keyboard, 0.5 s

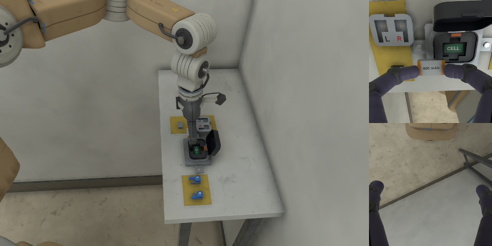R -185 358 22, 0 100 0, 43 0 90, 126, tips 0 -74 146, 0 74 147. L 48 640 520, 6 100 0, 9 -1 -100, 29, tips 0 24 130, 0 -21 131. Base. Camera 688, 4 76 65, 100 -5 0

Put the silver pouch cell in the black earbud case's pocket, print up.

L> d15 f11 s29 x15
